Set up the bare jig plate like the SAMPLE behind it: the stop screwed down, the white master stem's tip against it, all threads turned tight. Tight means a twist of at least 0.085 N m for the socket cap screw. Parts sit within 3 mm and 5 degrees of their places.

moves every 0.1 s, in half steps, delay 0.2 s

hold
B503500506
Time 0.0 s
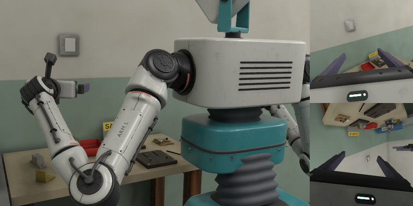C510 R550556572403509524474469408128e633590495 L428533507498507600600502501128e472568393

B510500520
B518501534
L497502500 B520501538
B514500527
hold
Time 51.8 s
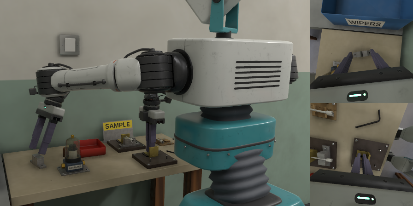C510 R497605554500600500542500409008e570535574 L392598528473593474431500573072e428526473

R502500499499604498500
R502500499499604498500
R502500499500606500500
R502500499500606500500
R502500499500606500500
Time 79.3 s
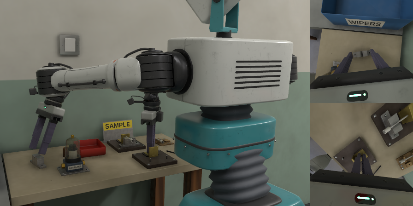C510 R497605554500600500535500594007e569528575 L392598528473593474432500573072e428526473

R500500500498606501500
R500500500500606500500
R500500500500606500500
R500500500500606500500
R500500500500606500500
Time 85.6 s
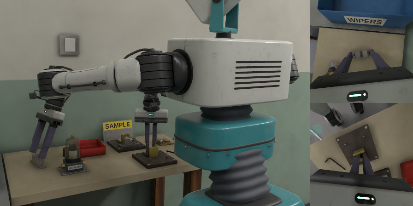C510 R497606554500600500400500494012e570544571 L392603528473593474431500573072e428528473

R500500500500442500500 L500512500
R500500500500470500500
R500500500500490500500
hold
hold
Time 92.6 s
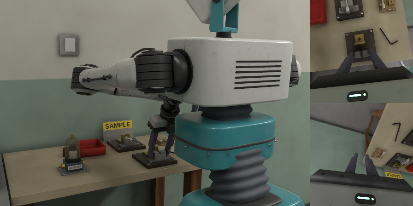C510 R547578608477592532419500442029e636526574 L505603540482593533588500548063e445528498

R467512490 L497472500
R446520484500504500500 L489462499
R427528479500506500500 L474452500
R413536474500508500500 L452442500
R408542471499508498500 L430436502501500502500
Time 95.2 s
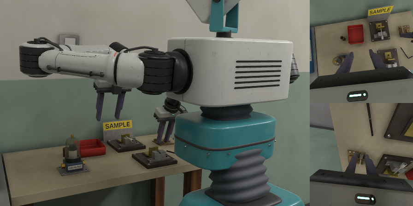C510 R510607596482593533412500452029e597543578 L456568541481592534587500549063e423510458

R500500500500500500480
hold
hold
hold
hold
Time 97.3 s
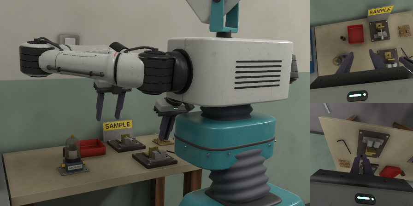C510 R509591551481592534412499452011e579535577 L456568541481592534587500549063e423510458

R499520447e460494481
R499520470e477492490
R500518487e489490496
R500512497e497492500
R500506500e501498502
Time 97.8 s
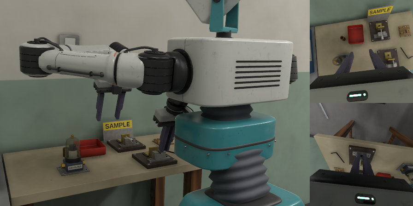C510 R509596533481592533412500452011e564530572 L456568541481592534587500549063e423510458

Re503504500
hold
hold
hold
hold
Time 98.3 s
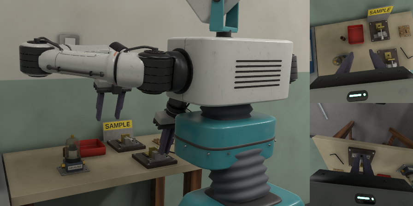C510 R509598532481593533412500452011e564530572 L456568541481592534587500549063e423509458

R498504501
R498510501
R498514501
R498514501500500497500
R498510501
R498506501500500500500
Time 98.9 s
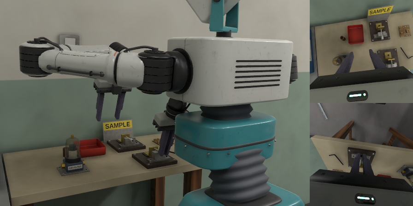C510 R509599532481593533412499452011e564531572 L456568541481592534587500549063e423510458

hold
R500502503
hold
hold
R498502501500500500516
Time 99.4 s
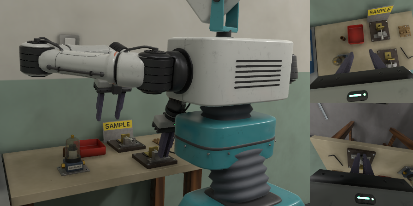C510 R509601533482593533412500452011e564531572 L456568541481592534587500549063e423510458

hold
hold
hold
R500496500
R500486500
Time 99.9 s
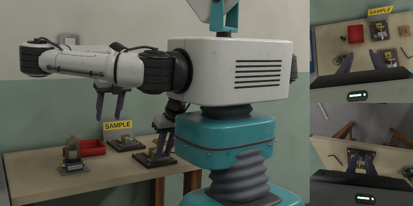C510 R508601533482593533412500452027e564531572 L456568541481592534587500549063e423510458

R501476502
R503462510500498500500
R506452521500496500500
R511440540500492500500
R516434559500490500500
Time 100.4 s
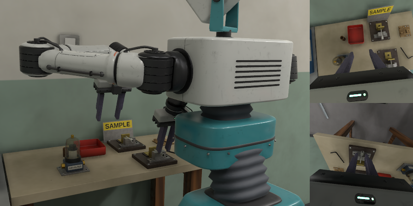C510 R509594534482593533413500451027e565528573 L456568541481592534587500549063e423510458

R520436571500492500500
R520446571501492502500
R517464560503492500500
R513482546
R508498527500498500500
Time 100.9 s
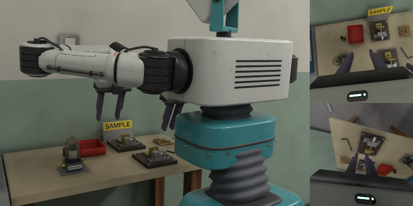C510 R514578551478592532417500444027e582518581 L456568541481592534587500549063e423510458

R503506513500498500500
R501508504
hold
R500502500
hold
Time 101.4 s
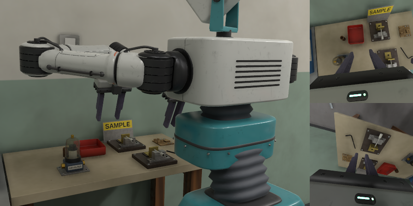C510 R515578557478592531419500442027e589517582 L456568541481592534587500549063e423510458

hold
hold
hold
hold
hold
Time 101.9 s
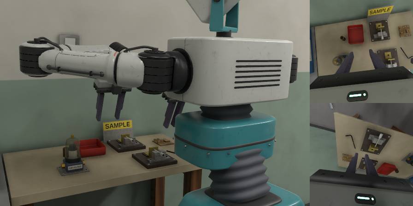C510 R515578557478592532418500442027e589517582 L456568541481592534587500549063e423510458

hold
hold
hold
hold
hold
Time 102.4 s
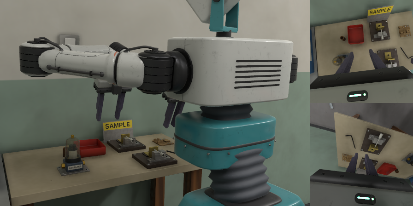C510 R515578557478592532418500442027e589517582 L456568541481592534587500549063e423510458

done
